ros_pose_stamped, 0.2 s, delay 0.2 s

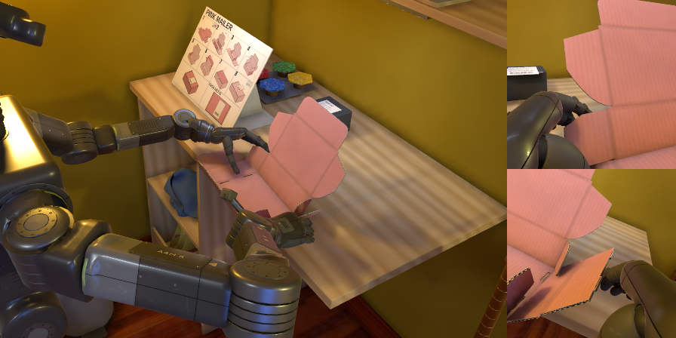R 496 -163 968, 21 34 -92, 98 -1 22, 96, tips 15 -12 123, 21 106 124, 4 107 125, -13 107 121, -28 103 103. L 651 185 928, 22 -74 -64, -91 8 -41, 75, tips 31 9 123, 21 -99 125, 5 -63 126, -12 -106 122, -28 -104 102. Base. Camera -66 -849 1797, 47 67 -58, 83 -55 4
right_pose: {position: {x: 0.4962, y: -0.1628, z: 0.9685}, orientation: {x: -0.683, y: -0.701, z: -0.199, w: 0.047}}
right_gripper: {position: 0.0960}
right_thumb: {thumb_x: 0.0148, thumb_y: -0.0119, thumb_z: 0.1229}
right_index: {index_x: 0.0209, index_y: 0.1061, index_z: 0.1241}
right_middle: {middle_x: 0.0040, middle_y: 0.1067, middle_z: 0.1249}
right_ring: {ring_x: -0.0126, ring_y: 0.1067, ring_z: 0.1212}
right_little: {little_x: -0.0281, little_y: 0.1029, little_z: 0.1031}
left_pose: {position: {x: 0.6506, y: 0.1851, z: 0.9279}, orientation: {x: 0.548, y: -0.720, z: 0.399, w: 0.149}}
left_gripper: {position: 0.0749}
left_thumb: {thumb_x: 0.0314, thumb_y: 0.0091, thumb_z: 0.1231}
left_index: {index_x: 0.0214, index_y: -0.0987, index_z: 0.1251}
left_middle: {middle_x: 0.0050, middle_y: -0.0629, middle_z: 0.1259}
left_ring: {ring_x: -0.0125, ring_y: -0.1064, ring_z: 0.1217}
left_little: {little_x: -0.0280, little_y: -0.1041, little_z: 0.1024}
base: {forward: 0.0000, left: 0.0000, turn_left: 0.000}

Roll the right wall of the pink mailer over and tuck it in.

right_pose: {position: {x: 0.4976, y: -0.1631, z: 0.9679}, orientation: {x: -0.683, y: -0.701, z: -0.199, w: 0.048}}
right_gripper: {position: 0.0958}
right_thumb: {thumb_x: 0.0148, thumb_y: -0.0120, thumb_z: 0.1229}
right_index: {index_x: 0.0212, index_y: 0.1061, index_z: 0.1237}
right_middle: {middle_x: 0.0041, middle_y: 0.1064, middle_z: 0.1247}
right_ring: {ring_x: -0.0125, ring_y: 0.1069, ring_z: 0.1212}
right_little: {little_x: -0.0285, little_y: 0.1043, little_z: 0.1023}
left_pose: {position: {x: 0.6504, y: 0.1801, z: 0.9183}, orientation: {x: 0.545, y: -0.721, z: 0.406, w: 0.136}}
left_gripper: {position: 0.0696}
left_thumb: {thumb_x: 0.0273, thumb_y: 0.0102, thumb_z: 0.1231}
left_index: {index_x: 0.0237, index_y: -0.0721, index_z: 0.1261}
left_middle: {middle_x: 0.0069, middle_y: -0.0742, middle_z: 0.1251}
left_ring: {ring_x: -0.0124, ring_y: -0.1065, ring_z: 0.1217}
left_little: {little_x: -0.0280, little_y: -0.1043, little_z: 0.1025}
base: {forward: 0.0000, left: -0.0001, turn_left: 0.000}
